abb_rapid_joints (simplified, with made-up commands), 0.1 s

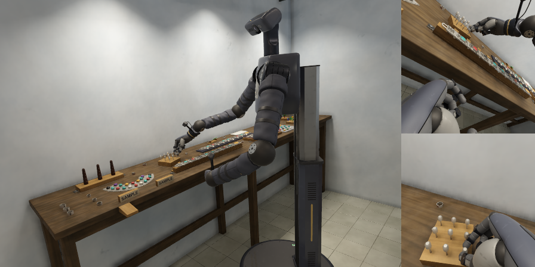R joints 31 38 -54 92 8 -52 103, 613 -198 61, 31 42 -85, 81 -59 1, 0, tips 15 37 124, 16 57 125, 6 44 71, -10 40 63, -21 39 57. L joints 15 39 -60 83 132 -39 -21, 335 30 12, -53 -81 -24, -85 49 22, 28, tips 16 -17 107, 17 -77 108, 6 -44 74, -10 -40 66, -21 -39 60. Torso joints 839. Base. Camera 228 1330 521, 14 -97 -22, -99 -13 -9
T_ROB_R: MoveAbsJ [31.0,38.5,-53.8,91.7,8.0,-52.3,103.4], v10, fine, tool0;
T_ROB_R: g_MoveTo 0.0;
T_ROB_R: Set_thumb [14.8,36.8,124.0];
T_ROB_R: Set_index [16.1,57.3,125.0];
T_ROB_R: Set_middle [6.3,44.1,71.3];
T_ROB_R: Set_ring [-9.7,40.3,63.0];
T_ROB_R: Set_little [-20.9,39.1,56.9];
T_ROB_L: MoveAbsJ [14.9,38.6,-60.5,83.3,132.2,-38.8,-21.2], v10, fine, tool0;
T_ROB_L: g_MoveTo 28.3;
T_ROB_L: Set_thumb [16.1,-16.8,106.6];
T_ROB_L: Set_index [16.6,-76.7,108.1];
T_ROB_L: Set_middle [6.3,-43.5,74.0];
T_ROB_L: Set_ring [-9.9,-40.4,66.0];
T_ROB_L: Set_little [-21.2,-38.9,59.8];
Set_torso [838.6];
Set_base [0.0,0.0,0.0];

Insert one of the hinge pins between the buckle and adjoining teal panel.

T_ROB_R: Set_thumb [16.1,48.5,120.0];
T_ROB_R: Set_index [17.9,46.2,120.8];
T_ROB_R: Set_middle [6.3,44.1,69.2];
T_ROB_R: Set_ring [-9.7,40.3,59.9];
T_ROB_R: Set_little [-20.4,40.0,55.3];
T_ROB_L: g_MoveTo 28.2;
T_ROB_L: Set_thumb [16.0,-16.5,106.5];
T_ROB_L: Set_index [16.6,-76.8,108.1];
T_ROB_L: Set_middle [6.3,-44.0,74.3];
T_ROB_L: Set_little [-20.9,-38.9,60.0];
